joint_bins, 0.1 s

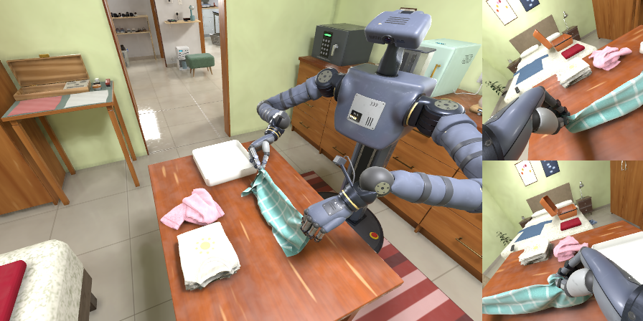R joints 44 46 -52 124 17 -65 120, 569 -103 135, 43 70 -57, 85 -53 0, 0, tips 14 39 124, 22 51 126, 2 47 126, -13 47 122, -28 48 109. L joints 80 51 -79 96 68 -52 40, 633 182 125, 5 -22 -97, -97 23 -10, 0, tips 13 -42 124, 22 -53 126, 3 -49 125, -12 -47 122, -28 -49 109. Torso joints 571. Base. Camera 1033 412 679, -47 -65 -60, -81 59 0

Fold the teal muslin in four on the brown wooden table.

125 128 127 131 125 126 129 0 128 128 128 128 128 128 128 128 128 128 128 128 128 128 128 125 132 128 134 122 131 132 0 128 128 128 128 128 128 128 128 128 128 128 128 128 128 128 128 128 128 128
